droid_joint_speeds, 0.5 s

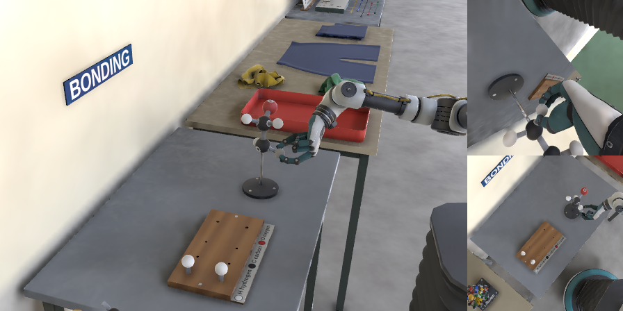R joints 11 63 101 105 -62 -156, 528 -381 136, 92 26 -31, -39 76 -52, 22, tips 15 29 124, 25 66 126, 6 66 126, -10 43 56, -22 42 51. Torso joints 307. Base. Camera 431 910 823, 16 -86 -48, -98 -19 2

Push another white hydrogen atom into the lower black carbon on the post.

[0.01, -0.01, 0.00, -0.01, 0.00, 0.00, 0.56, -0.002, -0.032, 0.002, -0.002, 0.026, 0.000, 0.000, 0.023, 0.000, 0.000, -0.005, 0.008, -0.001, -0.002, 0.006, 0.000, -0.001, 0.000, -0.001]
